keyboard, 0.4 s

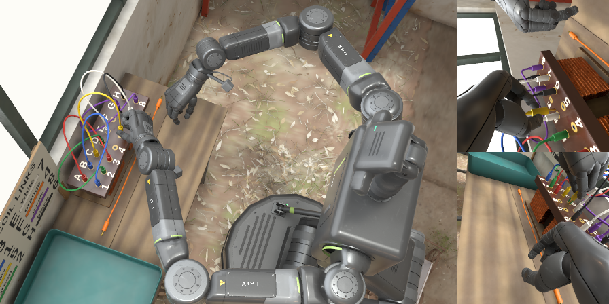R 13 1414 615, 2 97 -24, -79 -14 -60, 8, tips 15 30 124, 15 64 126, 7 43 74, -10 40 66, -21 39 59. L -148 1326 540, -72 66 22, -29 0 -96, 2, tips 15 -34 124, 16 -57 126, 6 -45 63, -10 -43 55, -22 -42 51. Base. Camera 1509, 10 94 34, 99 -10 0

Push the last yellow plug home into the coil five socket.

L> a3 f8 w1 x1
